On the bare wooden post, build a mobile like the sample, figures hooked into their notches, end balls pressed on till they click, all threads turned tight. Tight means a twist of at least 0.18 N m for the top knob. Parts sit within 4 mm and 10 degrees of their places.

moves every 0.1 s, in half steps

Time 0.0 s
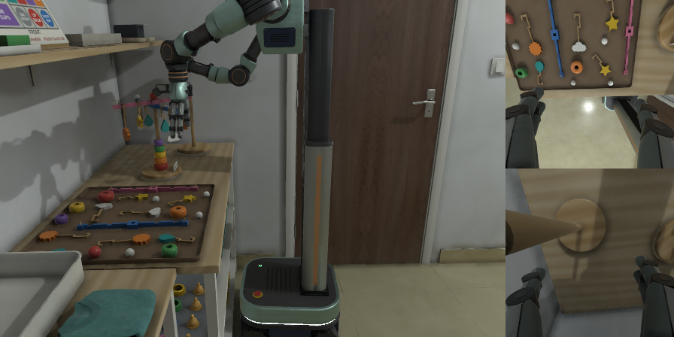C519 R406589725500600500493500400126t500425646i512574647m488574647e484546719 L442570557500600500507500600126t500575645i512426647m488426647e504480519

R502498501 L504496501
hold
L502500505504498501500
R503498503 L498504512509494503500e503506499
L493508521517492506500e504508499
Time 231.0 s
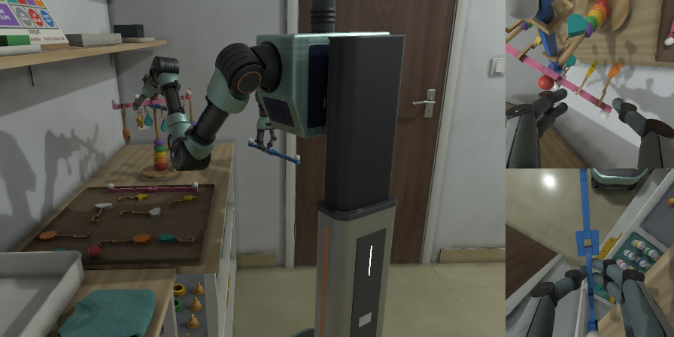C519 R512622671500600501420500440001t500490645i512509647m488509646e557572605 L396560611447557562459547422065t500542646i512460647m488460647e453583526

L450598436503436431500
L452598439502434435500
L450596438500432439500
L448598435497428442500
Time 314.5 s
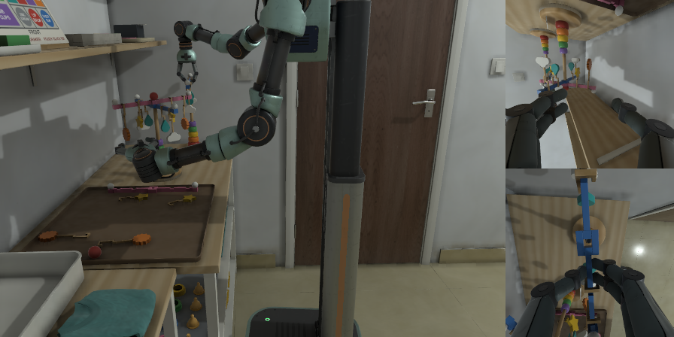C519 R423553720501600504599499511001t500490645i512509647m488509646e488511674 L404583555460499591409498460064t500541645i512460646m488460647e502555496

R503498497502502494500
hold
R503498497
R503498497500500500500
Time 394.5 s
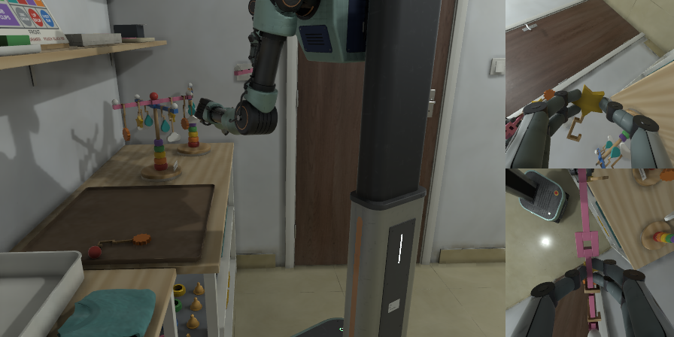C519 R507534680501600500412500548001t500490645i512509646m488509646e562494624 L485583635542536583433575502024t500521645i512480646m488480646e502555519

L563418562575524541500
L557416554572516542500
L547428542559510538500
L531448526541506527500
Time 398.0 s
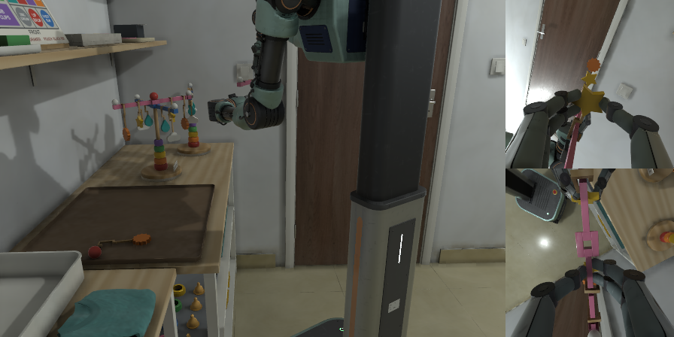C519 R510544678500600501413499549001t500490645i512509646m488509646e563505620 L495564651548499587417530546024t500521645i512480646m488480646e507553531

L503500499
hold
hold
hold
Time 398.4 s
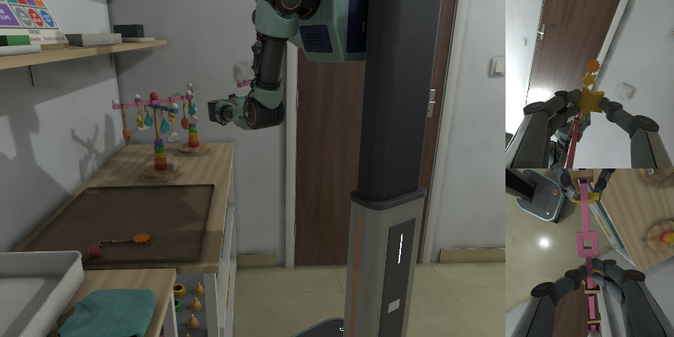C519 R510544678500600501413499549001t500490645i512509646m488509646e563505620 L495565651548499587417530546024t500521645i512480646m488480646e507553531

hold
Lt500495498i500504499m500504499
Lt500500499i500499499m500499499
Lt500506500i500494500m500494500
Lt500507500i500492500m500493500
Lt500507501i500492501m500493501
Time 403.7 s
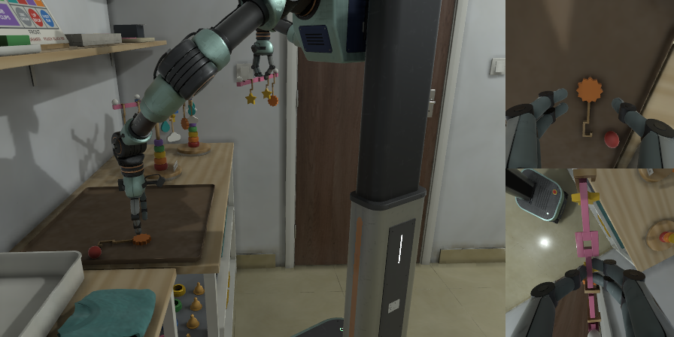C519 R510544678500600501413499549001t500490645i512509646m488509646e564505621 L416625501500600501518501402064t500541645i512460646m488460647e466517461

hold
hold
L503502499
L503508499500498500500
L502518501
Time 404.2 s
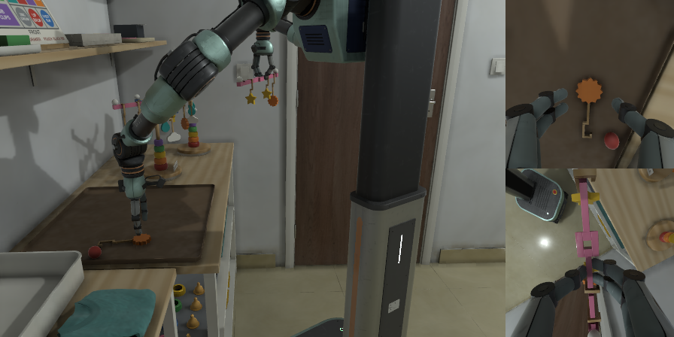C519 R510544678500600501413499549001t500490645i512509646m488509646e564505621 L417626501500600501518501402064t500541645i512460646m488460647e467518462

L500526500
L502532501
L503532499
L504528499
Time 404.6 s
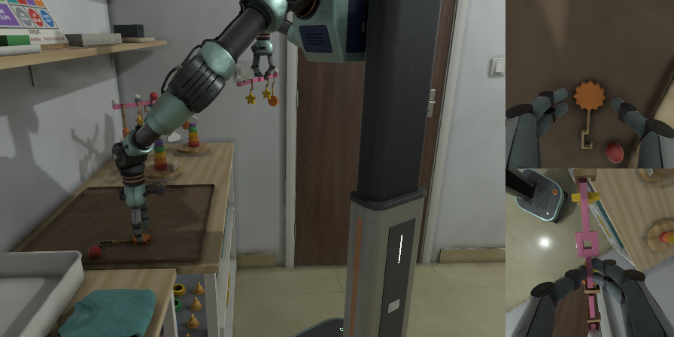C519 R510544678500600501413499549001t500490645i512509646m488509646e564505621 L416633501500600501519501402064t500541645i512460646m488460647e470526466

L504520499
L504514501
L503508499
hold
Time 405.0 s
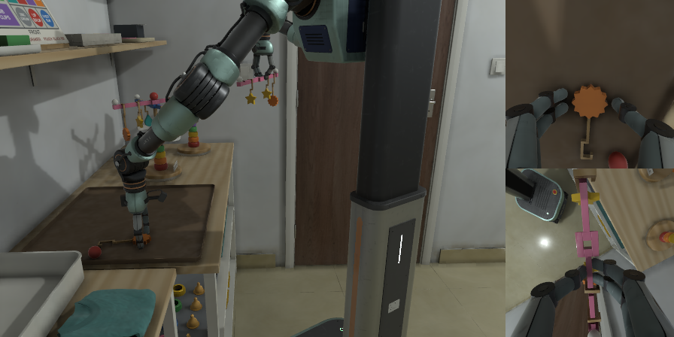C519 R510544678500600501413499549001t500490645i512509646m488509646e563505621 L417637502500600501519501402064t500541645i512460646m488460647e472530469

hold
hold
Lt500496500i500504500m500504500
Lt500488500i500512500m500512500
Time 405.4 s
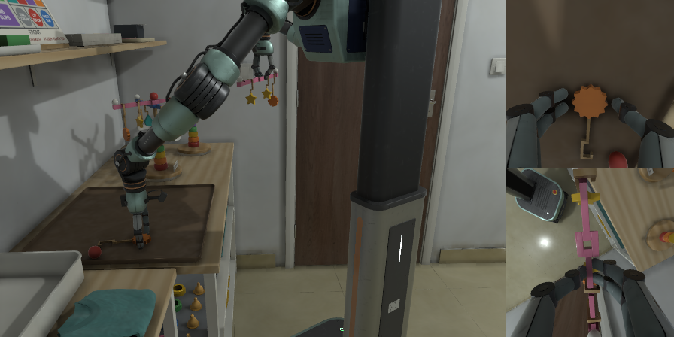C519 R510544678500600501413499549001t500490645i512509646m488509646e563505621 L417637502500600501519501402062t500540645i512462646m488462647e472530469

hold
Lt500488500i500511500m500511500
Lt500498500i500501500m500501500
Lt500494498i500502499m500502499
L502500501t500492498i500503499m500504499
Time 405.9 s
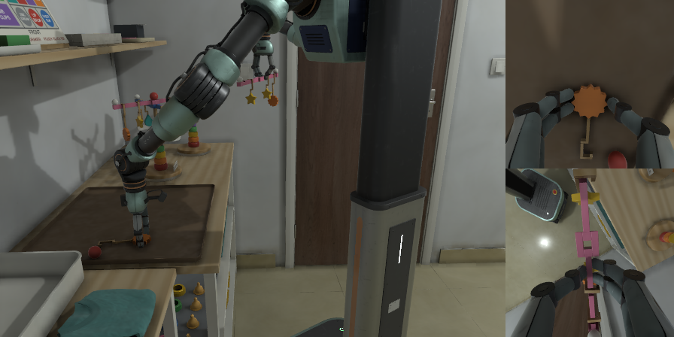C519 R510544678500600501413499549001t500490645i512509646m488509646e563505621 L417637502500600501519501402048t500534645i512469646m488469647e472530469

L502494501i500504499
L503486499t500492499i500506499m500506499
R506496500 L501468496502498501500
R510496501 L500450500
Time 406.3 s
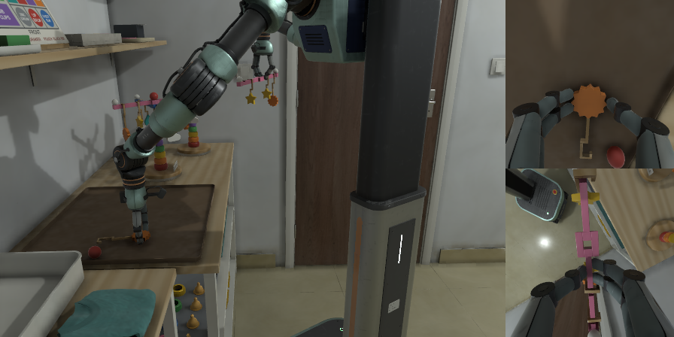C519 R510544678500600501413499549001t500490645i512509646m488509646e564505621 L416633501499600502520502402047t500533645i512469646m488469647e471527467

R514496507500498500500 L505436510503492497500
R518496510 L516432527503482491500
R520496515 L532436554502464482500
R521496518498500499500 L546446580502444475500
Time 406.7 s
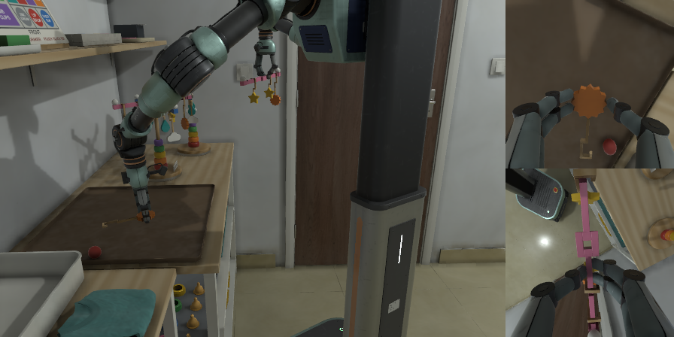C519 R513543681500600501412500548001t500490645i512509646m488509646e565505622 L421620510508600504538501408047t500533645i512469646m488469647e465516462

R522494521 L556456594502430469500
R525492519 L564460603502420465500
R523494514499498502500 L567464604501418460500
R518494510 L569468600499420460500
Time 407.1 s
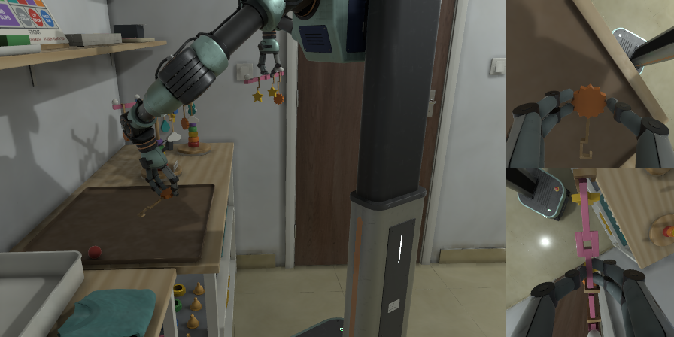C519 R517543685500600500412500547001t500490645i512509646m488509646e567503625 L434612532528595516581485443047t500533645i512469646m488469647e465521467

R514496507 L569472600498422457500
R509496503 L568474602497422454500
R506498500 L567476604494424449500
L567476604493426447500
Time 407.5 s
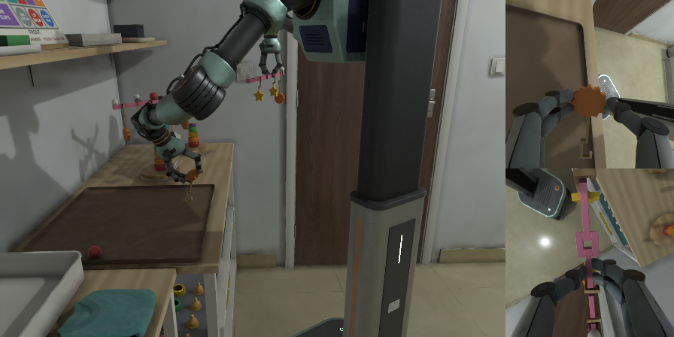C519 R518542686500600500412500547001t500490645i512509646m488509646e568503626 L448607555546582534588453494047t500533645i512469646m488469647e469531475

R504498499498500499500 L569478607492428444500
L567478606491430442500
L565476605488434438500
L565476605486440436500
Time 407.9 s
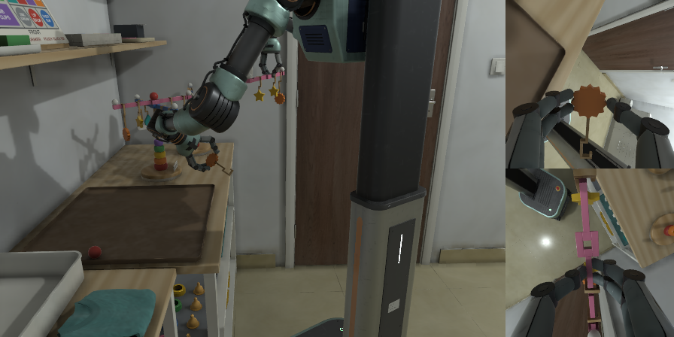C519 R518543686500600499412501547001t500490645i512509646m488509646e568502627 L462602579556563554552423536047t500533645i512469646m488469647e476542485

L565474605485444433500
L564472607485444429500
L563470605483450428500
L565470605482454424500
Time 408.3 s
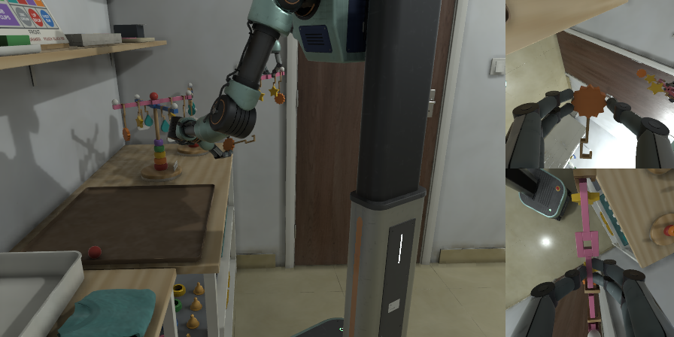C519 R518543686500600499412501547001t500490645i512509646m488509646e568502627 L475595602559539571490417554047t500533645i512469646m488469647e486550498

L564468601480460423500
L568466602479462421500
L569466600479468421500
L569464598478472418500
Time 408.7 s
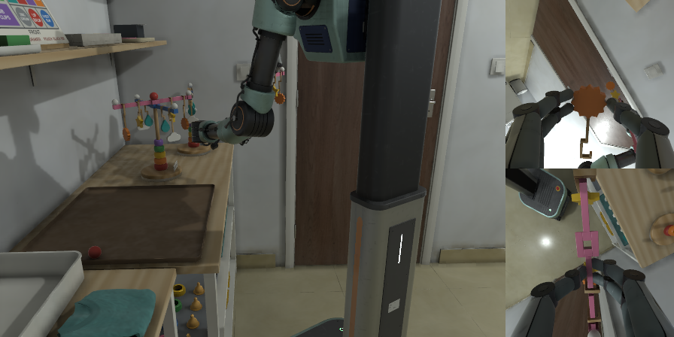C519 R518543686500600499412501547001t500490645i512509646m488509646e568502627 L489588625555516582434449555047t500533645i512469646m488469647e498555512

L571460595478476418500
L570462586478480423500
L554470563484488442500
L535480538490494463500
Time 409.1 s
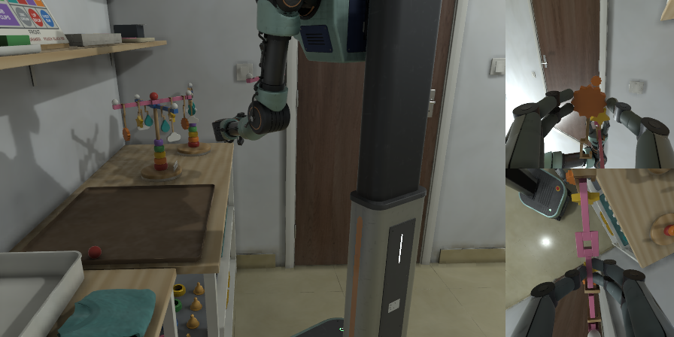C519 R519543686500600499412501547001t500490645i512509646m488509646e568502627 L502581642549501587413495549047t500533645i512469646m488469647e510555524

L517488517493496483500
L505494504498498495500
hold
hold
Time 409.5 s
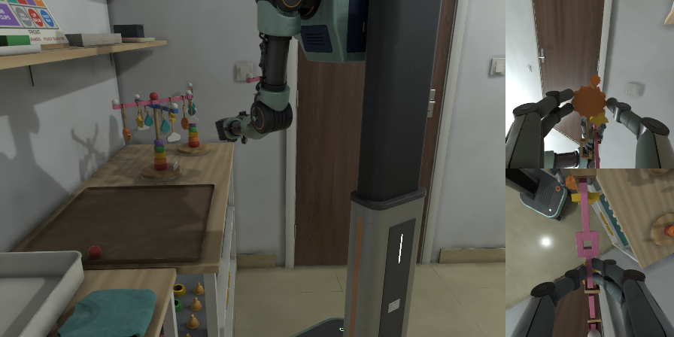C519 R518543686500600499412501547001t500490645i512509646m488509646e568502627 L503580643548500588412501548047t500533645i512469646m488469647e512555526

hold
hold
L501498496
hold
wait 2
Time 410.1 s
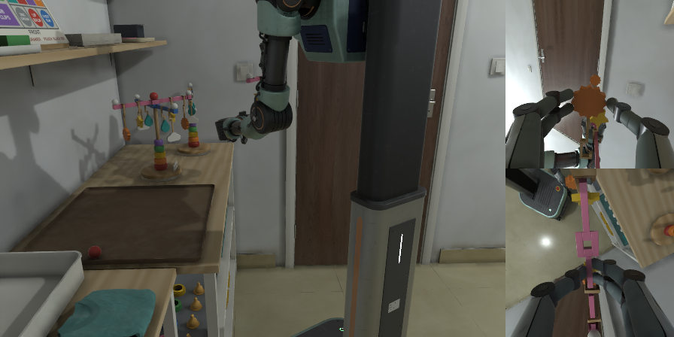C519 R518543686500600499412501547001t500490645i512509646m488509646e568502627 L503580643548500588412500548047t500533645i512469646m488469647e512555525

R503500497
R503504497502500501500 L501498498
R503510497 L501498496
R504516495
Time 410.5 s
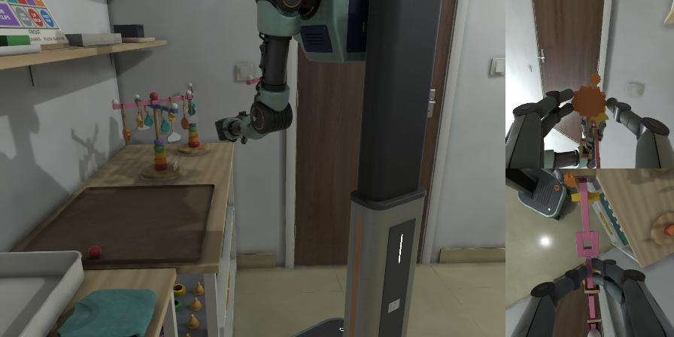C519 R518544686500600500412500547001t500490645i512509646m488509646e568503626 L502580643548500588412500548047t500533645i512469646m488469647e512555525

R504524495 L501498496
R501528496502502501500
R501528498 L501498498
R503528497
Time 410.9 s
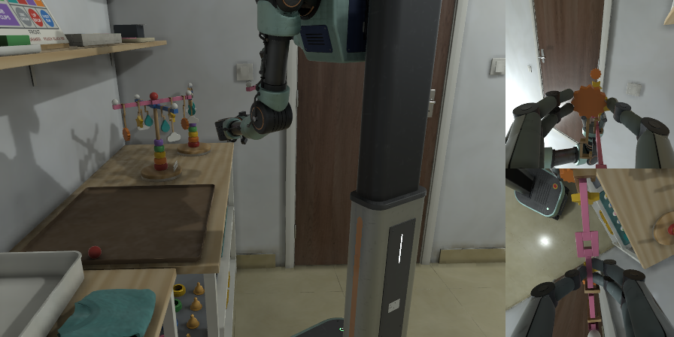C519 R518551686500600500412500548001t500490645i512509646m488509646e569506625 L502580643548500588412500548047t500533645i512469646m488469647e512555525

R506524496 L498496499
R506518494 L498498499
R506508494 L496498501
R509500493 L494498500
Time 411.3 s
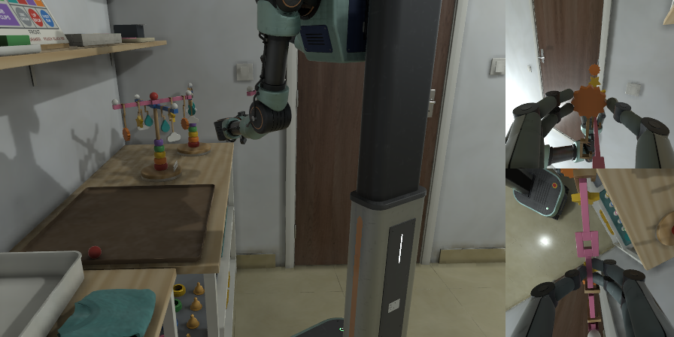C519 R519554686500600500412499548001t500490645i512509646m488509646e569509624 L501580643548500588412500548047t500533645i512469646m488469647e511555526

R511498493 L493496502
R511498493 L495498502
R511496493 L495500502
R508494494 L496500501
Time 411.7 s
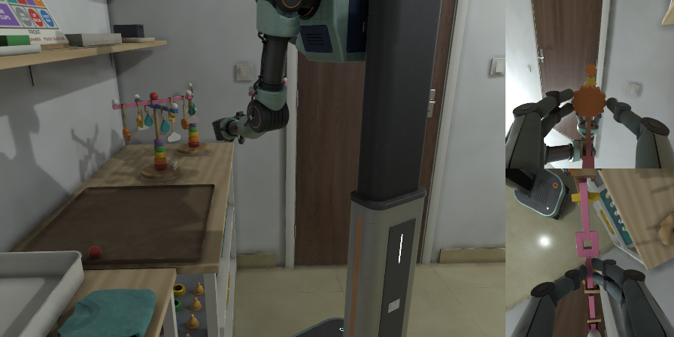C519 R521554685500600500412499548001t500490645i512509646m488509646e570512623 L500581644548500588412500548047t500533645i512469646m488469647e510555527

R506492496 L498502499
R504490495 L501504498
R503490497 L501506498
R501490496 L501504498
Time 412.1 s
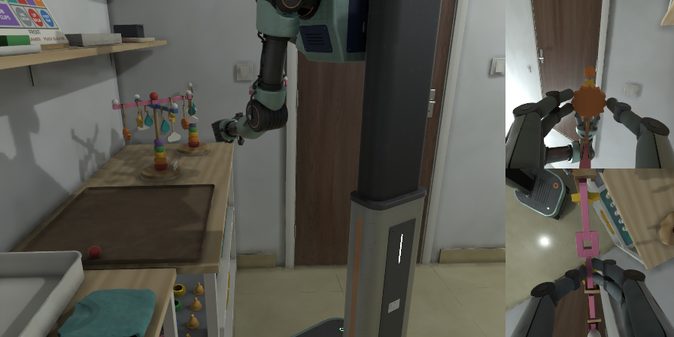C519 R521553685500600500412500548001t500490645i512509646m488509646e570512623 L499582644548500588412500548047t500533645i512469646m488469647e509555527

R501490496 L503502499
L503502497
hold
R503496499
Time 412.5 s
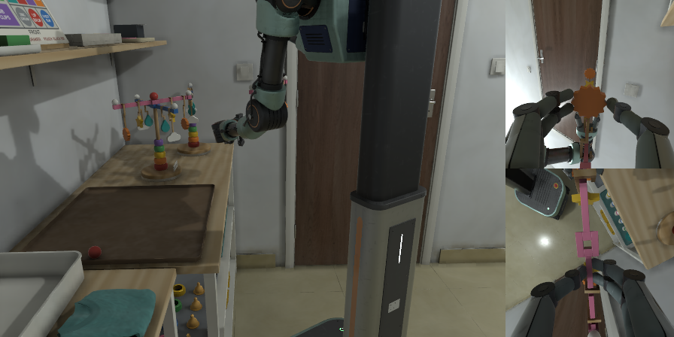C519 R521552684500600500412500548001t500490645i512509646m488509646e570512623 L499583644548500588412500548047t500533645i512469646m488469647e509554527

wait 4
Lt500494499i500505499m500505499
Lt500498500i500502500m500502500
Lt500501500i500499500m500499500
Lt500502500i500498500m500498500
Lt500503500i500496500m500496500
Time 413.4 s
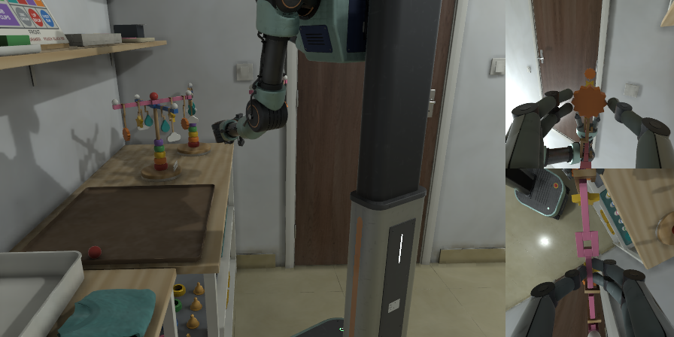C519 R521552685500600500412500548001t500490645i512509646m488509646e570512623 L499583644548500588412500548051t500535646i512467646m488467647e509554527

Lt500504500i500495500m500495500
Lt500505500i500494500m500494500
Lm500496500
hold
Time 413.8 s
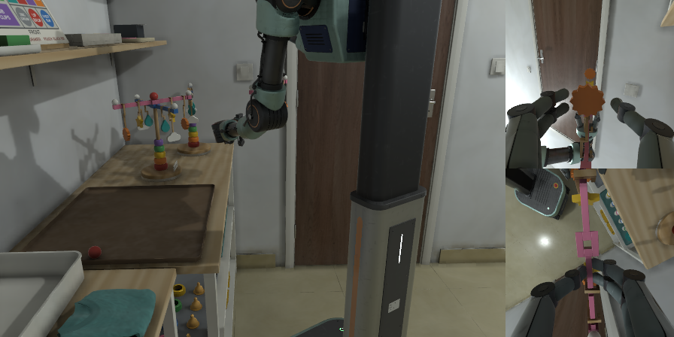C519 R521552685500600500412500548001t500490645i512509646m488509646e570512623 L499583644548500588412500548061t500540646i512462646m488462647e509554527

hold
hold
hold
L498498493
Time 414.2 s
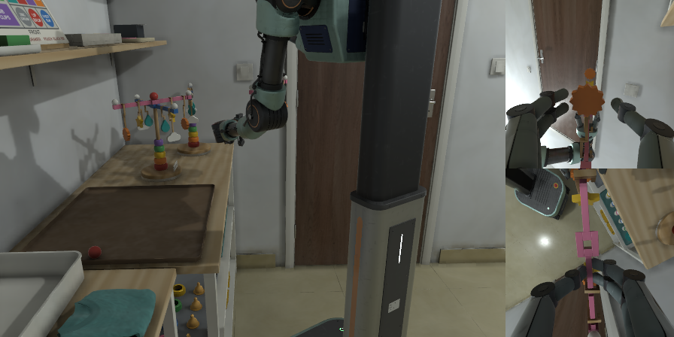C519 R521552685500600500412500548001t500490645i512509646m488509646e570512623 L499583644548500588412500548062t500540646i512461646m488461647e509554527

L495498485
R505496498 L489500471
R506494500500502500500 L489504460499502502500
R509490503500506500500 L502520446496508511500
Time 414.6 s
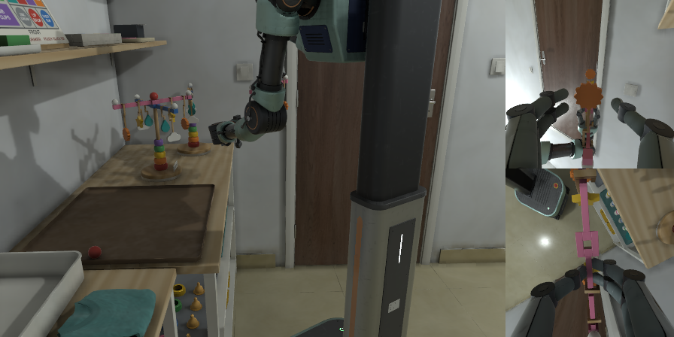C519 R522552685500600500413500549001t500490645i512509646m488509646e570512624 L497584637549502587413499549062t500540646i512461646m488461647e508555523

R513486507500510500500 L522538436490516522500
R517482512500514500500 L539556425483522530500
R522478516500516500500 L547568419479524535500
R527474520500520500500 L547572415479524537500
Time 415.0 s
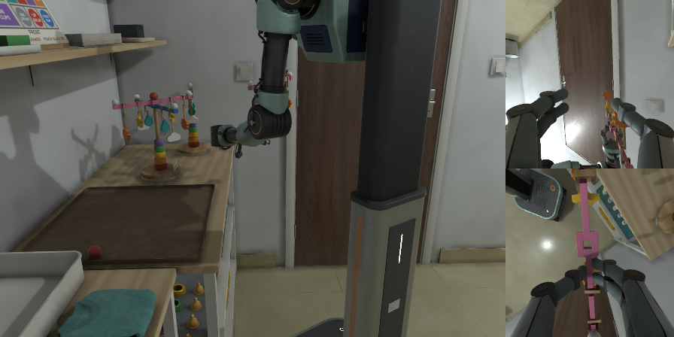C519 R525548688500600500419500558001t500490645i512509646m488509646e572510626 L506597621559525577423488563062t500540646i512461646m488461647e510557513

R529472525498524499500 L540568416479524535500
R531468528497526501500 L525550435483520526500
R531466528499528502500 L513532456488512517500
R531466528500528500500 L507512479495506509500
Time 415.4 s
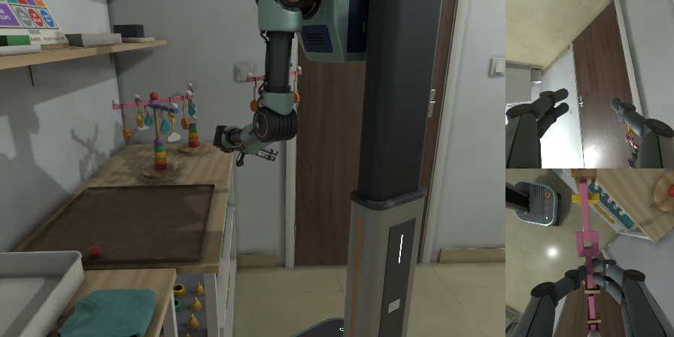C519 R531542695500600499432500573001t500490645i512509646m488509646e575505631 L510608609562543566434483573062t500540646i512461646m488461647e514557506

R531466526500528500500 L503502492
R533464526500528500500
R534462525500528500500
R534462523500528500500i500481490m500479489
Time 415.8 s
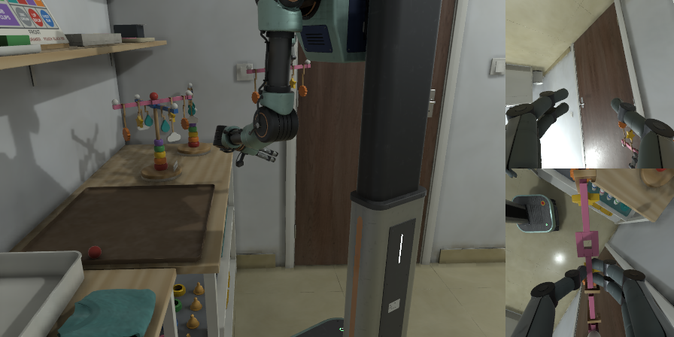C519 R538535701500600499449501586001t500490645i512509646m488509646e578499635 L510608609562543566434483573062t500540646i512461646m488461647e514557505

R533464520499526502500
R532464518499526502500
R531466515500524500500
R529468514500520500500
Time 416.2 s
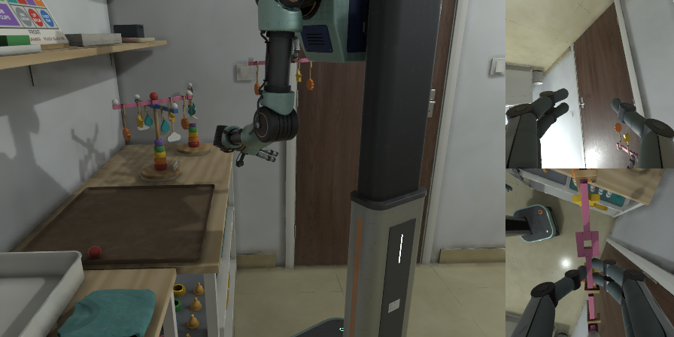C519 R544528706499600499465501594001t500490645i512509646m488509646e581494639 L511608609562543566434483573062t500540646i512461646m488461647e514557505

R524474510500516500500
R521476507500514500500
R516482502500512500500
R511488500
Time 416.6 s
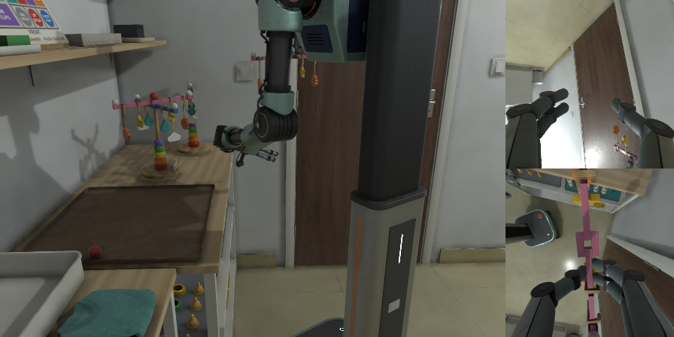C519 R548524708499600499475501597001t500490645i512509646m488509646e583490641 L511608609562543566434483573062t500540646i512461646m488461647e514557505

R507492498499504502500
R505494498
hold
R503496497
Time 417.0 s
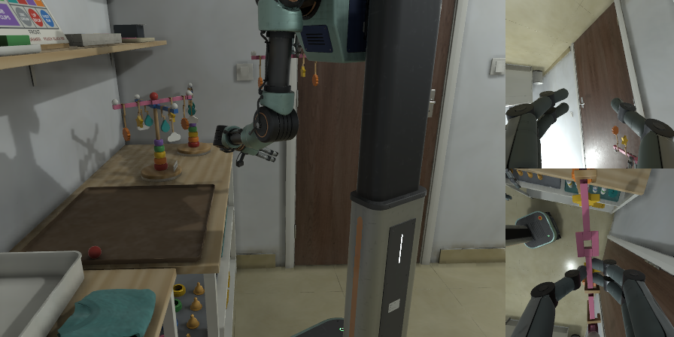C519 R548524708498600498476501597001t500490645i512509646m488509646e584490641 L511608609562543566434483573062t500540646i512461646m488461647e514557505

hold
hold
hold
hold
hold
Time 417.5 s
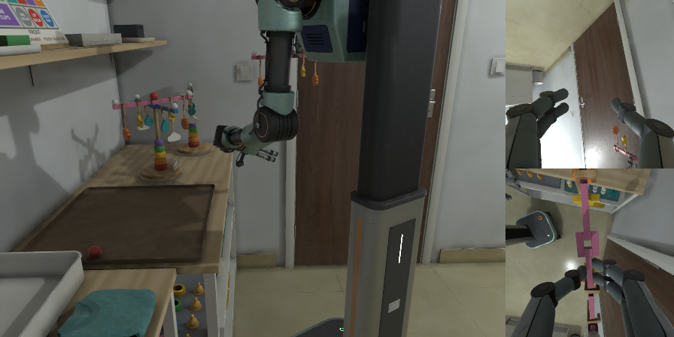C519 R549523708498600499476501597001t500490645i512509646m488509646e584490641 L511608609562543566434483573062t500540646i512461646m488461647e514557505

R500498494
hold
R499496496
hold
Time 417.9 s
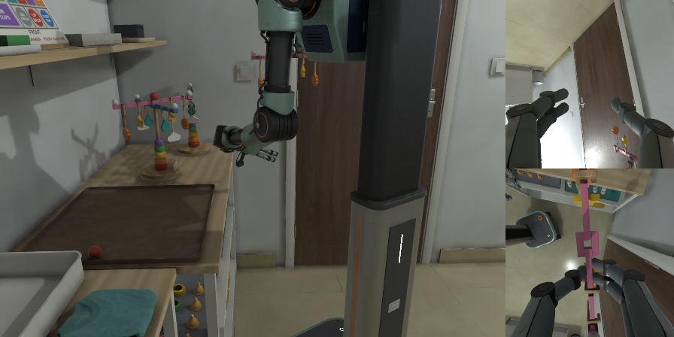C519 R548523708498600498476501597001t500490645i512509646m488509646e584490641 L511608609562543566434483573062t500540646i512461646m488461647e514557505

hold
hold
hold
hold
B501499501
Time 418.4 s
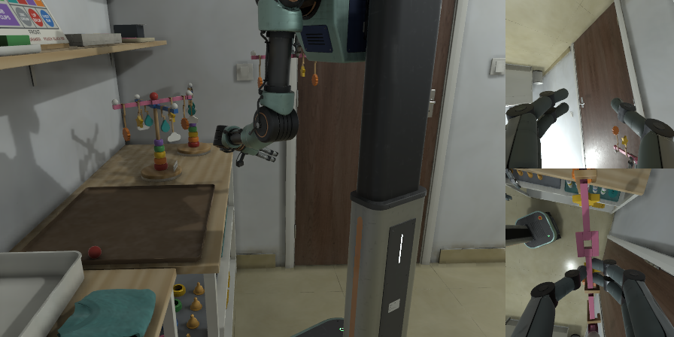C519 R548523708498600499476501597001t500490645i512509646m488509646e584489641 L511608609562543566434483573062t500540646i512461646m488461647e514557505

B502499502
B503498504
B503498505
R501498496 B504497505
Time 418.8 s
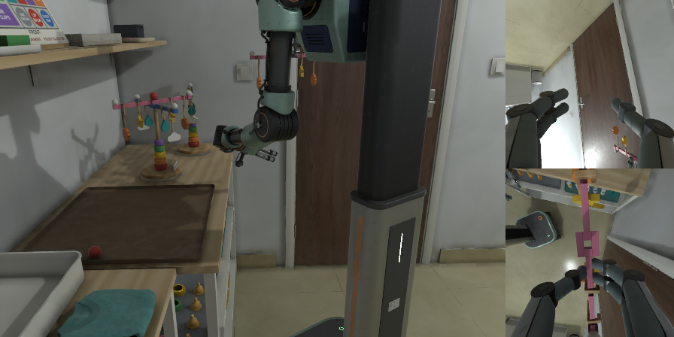C519 R546523709498600498475501597001t500490645i512509646m488509646e583489642 L510608609561543566433483573062t500540646i512461646m488461647e514557506

B505497506
B506497507
B506497508
B507496509
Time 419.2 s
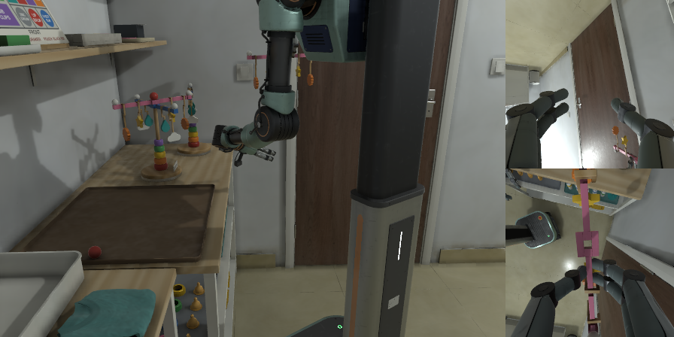C519 R543523711498600498473501596001t500490645i512509646m488509646e580490645 L508608610560543567432483571062t500540646i512461646m488461647e515557508

B507495510
B508495511
B509495512
B510494512
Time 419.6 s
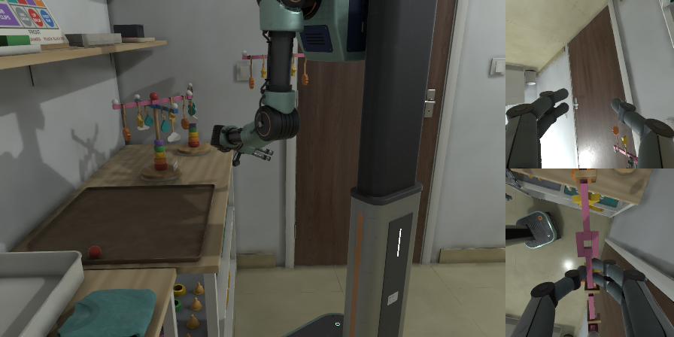C519 R537523714498600498470501595001t500490645i512509646m488509646e576490649 L505608612558543569430483569062t500540646i512461646m488461647e515557509

B510493513
B510494514
B511494515
B512493515
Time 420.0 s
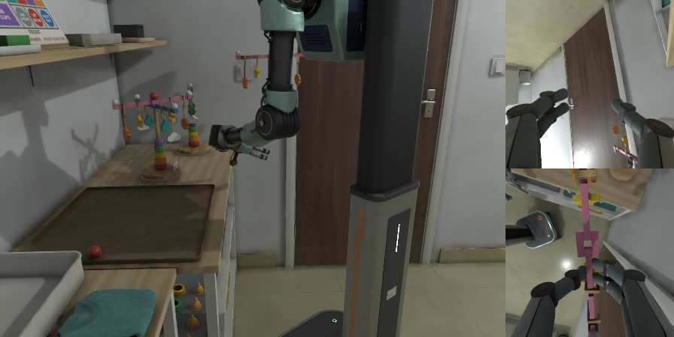C519 R529523717499600498466501594001t500490645i512509646m488509646e571490654 L502608614555543572427483566062t500540646i512461646m488461647e516557512

B512492515
B512492516
B512493517
B513492518
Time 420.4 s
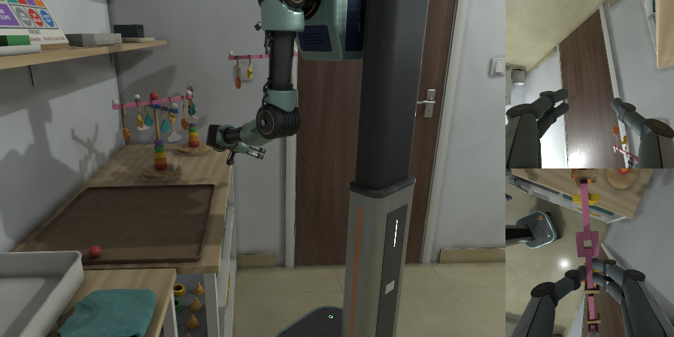C519 R520524721499600498461501592001t500490645i512509646m488509646e565490660 L498608617551543574424483563062t500540646i512461646m488461647e517557515

B514492518
B514492518
B515492519
B514491519
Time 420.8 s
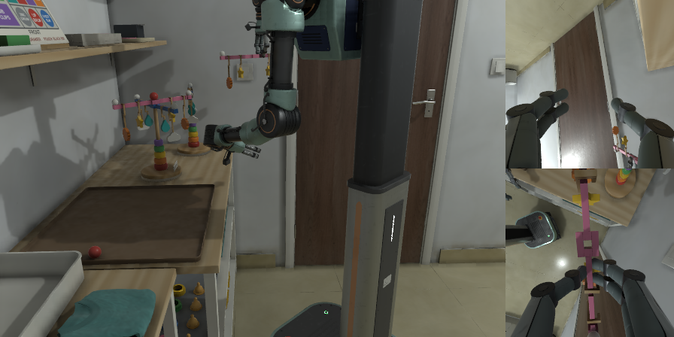C519 R509523724499600498456501590001t500490645i512509646m488509646e557490666 L492608619547543577421483558062t500540646i512461646m488461647e517557519

B514491519
B515491519
L503498497 B515491519
B515491519
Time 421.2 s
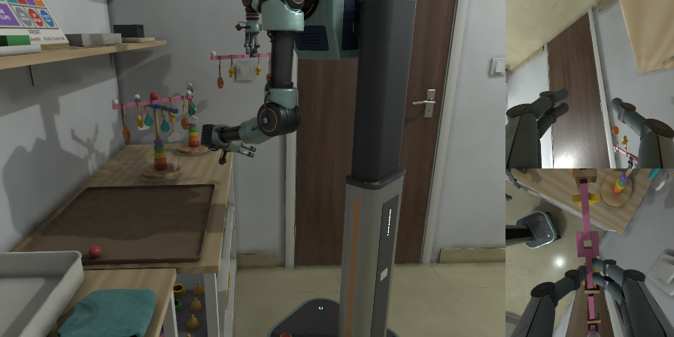C519 R498523727499600498451501587001t500490645i512509646m488509646e549490672 L487608622542543579417483554062t500540646i512461646m488461647e517557523

B515491520
B515491520
B515491520
B515491520
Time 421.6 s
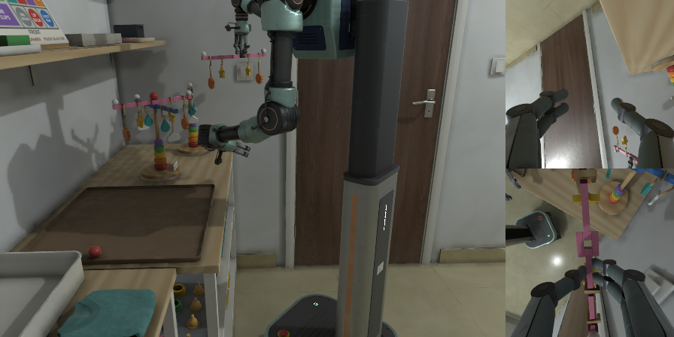C519 R485523730499600498446501584001t500490645i512509646m488509646e540490678 L481608624538543582414483549062t500540646i512461646m488461647e518557527

B515491520
B515491519
B515491519
B515491519
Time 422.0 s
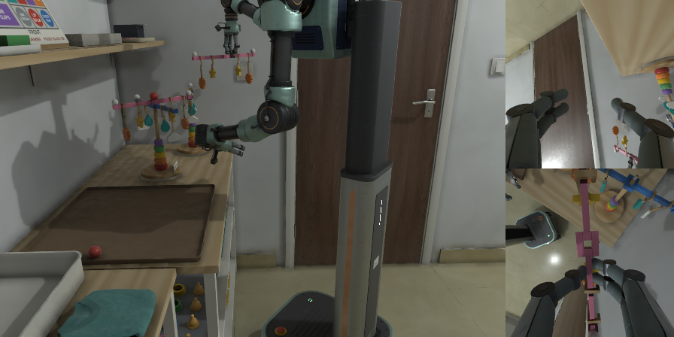C519 R473523732499600498441501581001t500490645i512509646m488509646e531490683 L476608625533543584412483543062t500540646i512461646m488461647e517557531

B514491519
B514491519
B514492518
B513492517
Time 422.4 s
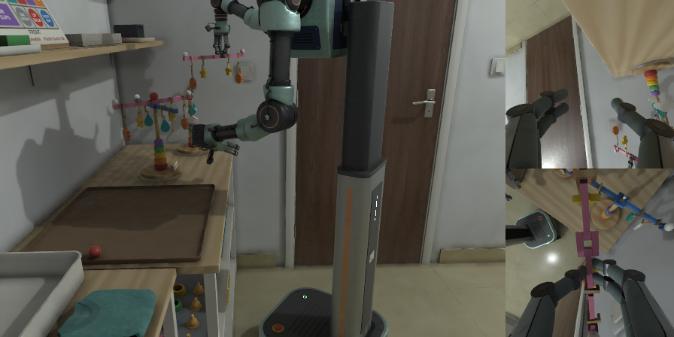C519 R462523733499600498437501577001t500490645i512509646m488509646e522490687 L470608627528543586409483538062t500540646i512461646m488461647e517557535

B513492517
B513492517
B512493516
B511493516
